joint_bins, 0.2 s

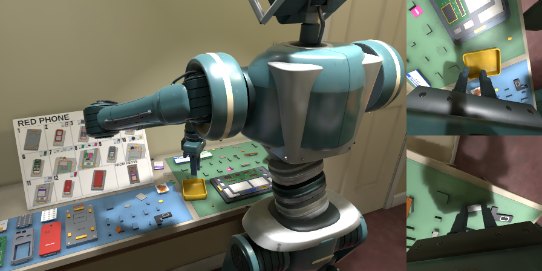R joints 57 52 -95 111 -122 70 121, 351 -215 12, 0 0 -100, -82 -57 0, 29. L joints 65 44 -93 119 64 -81 -51, 345 144 81, 0 0 -100, -79 62 0, 25. Torso joints 473. Base. Camera -518 461 656, 84 -34 -44, -37 -93 0

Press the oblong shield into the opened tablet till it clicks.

130 129 129 132 130 131 129 1 128 128 128 128 128 128 128 57 128 128 128 128
